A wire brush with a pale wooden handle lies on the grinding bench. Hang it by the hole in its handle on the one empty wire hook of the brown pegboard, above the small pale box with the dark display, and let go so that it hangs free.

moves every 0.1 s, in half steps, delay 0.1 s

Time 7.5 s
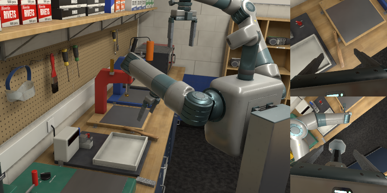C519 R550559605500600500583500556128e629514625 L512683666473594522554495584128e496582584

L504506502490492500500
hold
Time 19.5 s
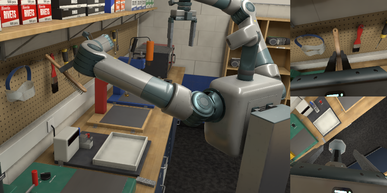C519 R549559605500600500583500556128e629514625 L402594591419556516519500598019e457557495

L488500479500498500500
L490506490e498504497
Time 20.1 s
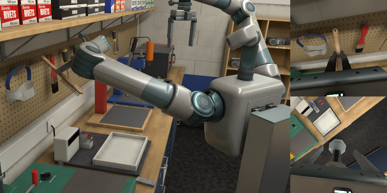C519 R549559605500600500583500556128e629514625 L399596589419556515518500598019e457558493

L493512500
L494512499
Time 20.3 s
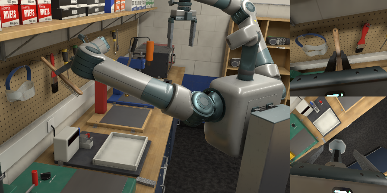C519 R549559605500600500583500556128e629514625 L399597589419556515518500598019e457559493

L496510501499500503500
L492512503501500509500
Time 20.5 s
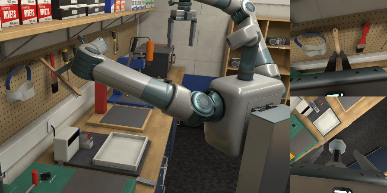C519 R549559605500600500583500556128e629514625 L398598589419556515518500598019e456559493

L488516503504500517500e489528505
L483522504504502524500e483546504
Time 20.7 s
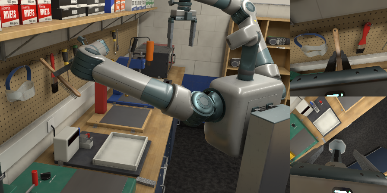C519 R549559605500600500583500556128e629514625 L397599589417553515518500598019e456560493

L479524502506502530500
L475524502505500533500
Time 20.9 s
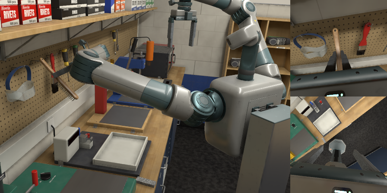C519 R549559605500600500583500556128e629514625 L395601590413546516518500598019e455563493

L473522504508500536500
L473520506507500539500e486548519
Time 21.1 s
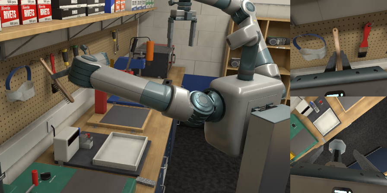C519 R549559605500600500583500556128e629514625 L392603590407534517518500598019e453569494

L473520506507500539500e485558517
L470516506508500540500e485562517
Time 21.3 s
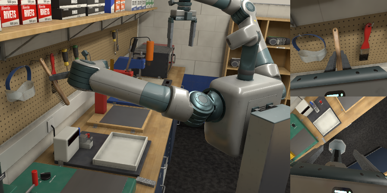C519 R549559605500600500583500556128e629514625 L390604590405525518518500598019e453570494

L470514506508500540500e486564519
L472512505507500539500e489560522
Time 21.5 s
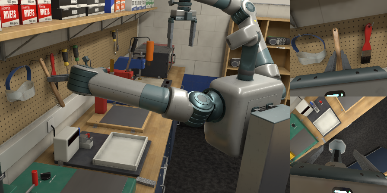C519 R549559605500600500583500556128e629514625 L386606591402511518518499598019e451578496

L473508504506500537500e491552523
L476506504506500534500e494544526
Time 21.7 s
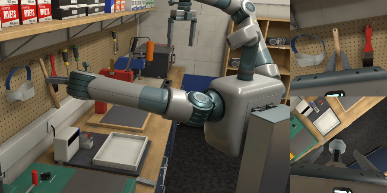C519 R549559605500600500583500556128e629514625 L384607592402502518518499598019e450580497

L478504503506502530500
L476504504504500527500
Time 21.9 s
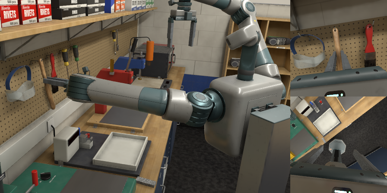C519 R549559605500600500583500556128e629514625 L381608592402490518518499598019e450585499

L472502505504500524500
L475502505502500518500
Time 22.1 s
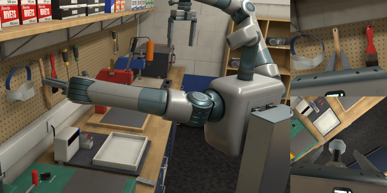C519 R549559605500600500583500556128e629514625 L379608592403484518518500598019e449586500

L479502505
L487500502
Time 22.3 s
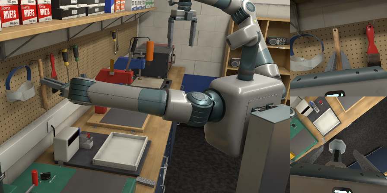C519 R549559605500600500583500556128e629514625 L377608593404479518519500598019e449589503

L494500499500500500500
hold
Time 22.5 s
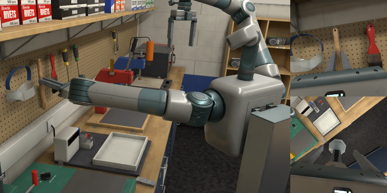C519 R549559605500600500583500556128e629514625 L376608593404478518519500598019e449589503

L502500499
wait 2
L503496498500500500500
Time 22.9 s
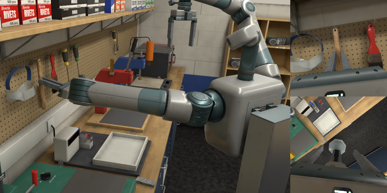C519 R549559605500600500583500556128e629514625 L376608593404478518519500598019e449589503

hold
hold
hold
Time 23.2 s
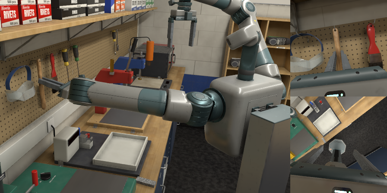C519 R549559605500600500583500556128e629514625 L376608593404478518519500598019e449589503

L504496499
hold
hold
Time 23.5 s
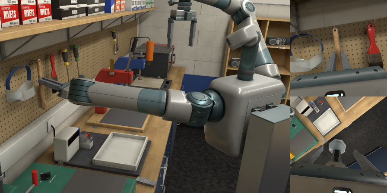C519 R549559605500600500583500556128e629514625 L375608593404478518519500598019e449589503

hold
L504496499500500500532
hold
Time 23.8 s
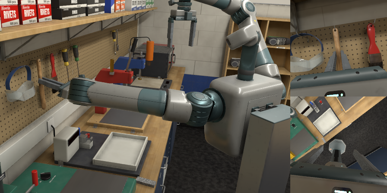C519 R549559605500600500583500556128e629514625 L375608593404478518519500598019e449589503

hold
hold
